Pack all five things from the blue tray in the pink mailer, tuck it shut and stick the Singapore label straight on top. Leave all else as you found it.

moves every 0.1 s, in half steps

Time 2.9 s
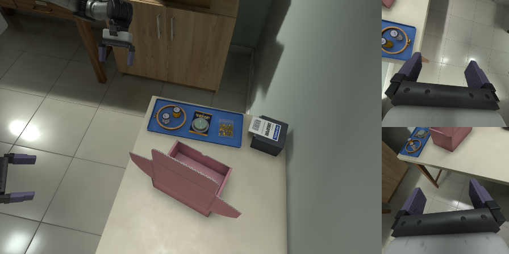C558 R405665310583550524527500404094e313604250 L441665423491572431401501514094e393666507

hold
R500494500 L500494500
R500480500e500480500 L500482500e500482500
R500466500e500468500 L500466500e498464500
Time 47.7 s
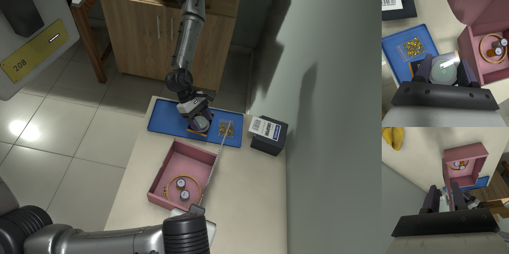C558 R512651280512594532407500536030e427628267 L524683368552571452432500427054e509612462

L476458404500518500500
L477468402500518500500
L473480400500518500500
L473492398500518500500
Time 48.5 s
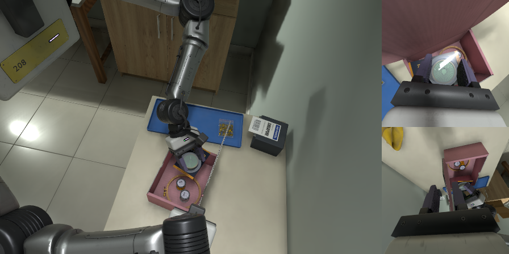C558 R512651280512594532407500536030e427628267 L514678325538571441416500446054e511610425

L478514420500514500500
L485510446500510500500
L493506473
hold
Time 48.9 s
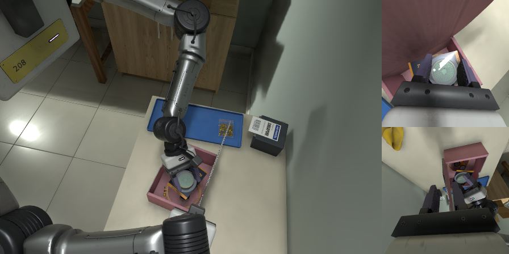C558 R512651280512594532407500536030e427628267 L511680313534571438412500452054e508612414

hold
hold
L500526498
L500556498
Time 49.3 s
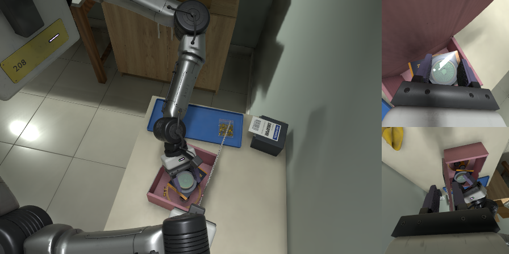C558 R512651280512594532407500536030e427628267 L511682312533571438412500452054e508613414

L498570500
L500566502
L502552502
L500536500
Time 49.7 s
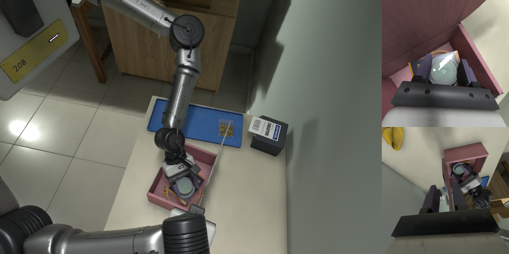C558 R512651280512594532407500536030e427628267 L511695313534571438412500452054e505623412

L498518500
hold
hold
L500500500500500500512
hold
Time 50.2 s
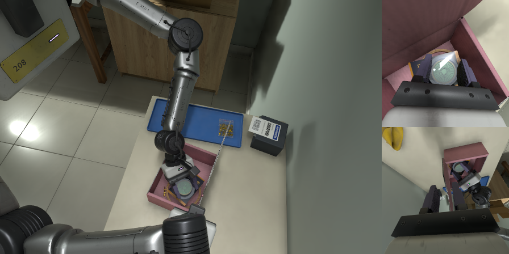C558 R512651280512594532407500536030e427628267 L511698312534571438412500452054e504625412

hold
hold
hold
hold
L500494500
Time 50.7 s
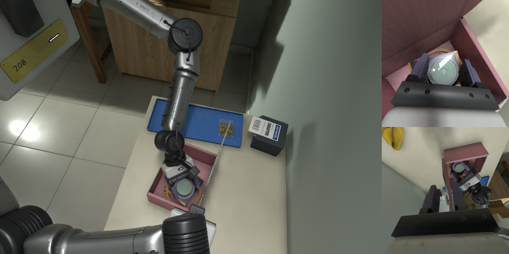C558 R512651280512594532407500536030e427628267 L511698312534571438412500452066e504625412

L502470500
L503446504500498500500
L512432528500490500500
L521434557502480500500
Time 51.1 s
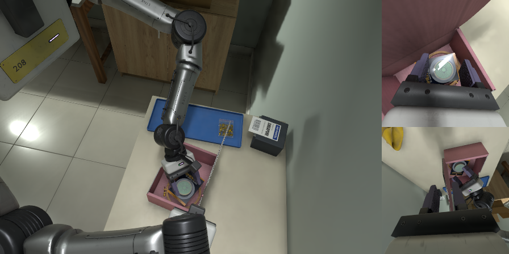C558 R512651280512594532407500536030e427628267 L511690313534571438413500451066e507618415

L527454584504472503500
L533472599504468503500
L536484606502464502500
L536484608502464502500
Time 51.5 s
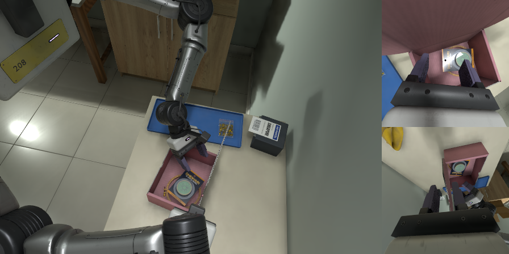C558 R512651280512594532407500536030e427628267 L518680334547572449427500432066e511613431

L536486608504464503500
L538488606504462503500e503486571
L545496605502462500500e499490570
L553506602500462500500e495496566
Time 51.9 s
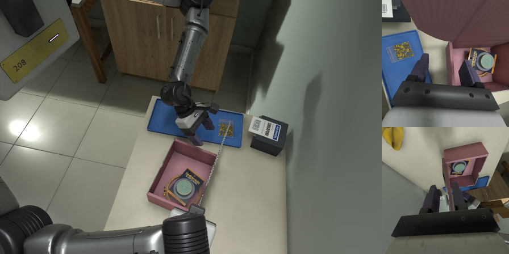C558 R512651280512594532407500536030e427627267 L526678357558574465448500415066e512611447

L562520595500460498500e493508556
L569530586501460496500
L571538576499464496500
L572542568499466496500
